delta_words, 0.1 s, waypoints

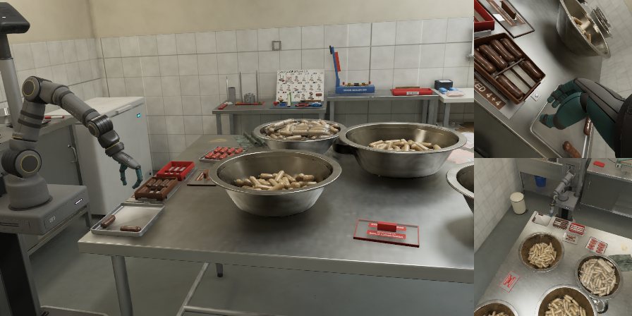R -392 489 1311, -18 98 4, 96 19 -22, 25, tips 13 21 104, 18 58 105, 3 58 106. Base. Camera 1433, -2 30 95, 100 6 0

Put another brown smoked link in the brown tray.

R left 40 down 8 near 140 tipnear 2 cw 1 tipright 10 close 1t500499500i500500500m500500500 B500500500
